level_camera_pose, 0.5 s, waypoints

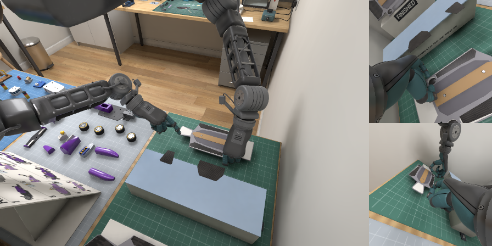R -94 569 477, 17 98 -9, 88 -19 -44, 0, tips 33 78 95, 29 110 121, 6 40 64, -10 38 58. L 144 586 383, 10 97 22, 39 -24 89, 13, tips 17 -27 107, 18 -66 108, 7 -44 74, -10 -40 66. Base. Camera 1470, -2 74 67, 100 2 0
R476642369517598491588481456000t500500500i500500500m500500500r500500500 L536646346510597522539476589013t500500500i500500500m500500500r500500500 B500500500

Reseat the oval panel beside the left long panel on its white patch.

L536647345509598518539480590017t500503501i499498501
